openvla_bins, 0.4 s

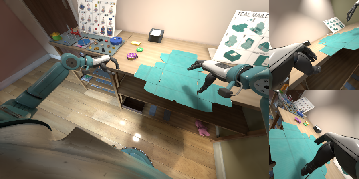R 280 -48 412, -4 35 94, -17 -93 34, 96, tips 15 -13 123, 21 106 124, 4 106 125. L -118 -118 545, 52 46 72, -56 82 -12, 28, tips 15 -25 124, 21 -68 125, 4 -68 125. Base. Camera 1230, 0 -58 -81

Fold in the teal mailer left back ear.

140 131 176 100 128 118 255 128 128 128 128 128 128 128 128 128 176 108 150 104 138 123 74 128 128 128 128 128 128 128 128 128 128 128 128
